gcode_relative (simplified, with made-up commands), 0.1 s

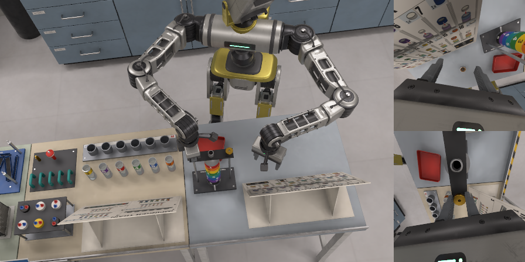R 520 -105 281, 0 1 -100, 90 43 0, 27. L 482 164 239, 0 0 -100, -32 -95 0, 74. Base. Camera 1116 150 1625, -45 -17 -88, -21 97 -8

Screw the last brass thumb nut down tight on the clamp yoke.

T1 G91 G1 X0.0 Y0.0 Z0.0 A0.0 B-0.1 C-11.9 S0.2
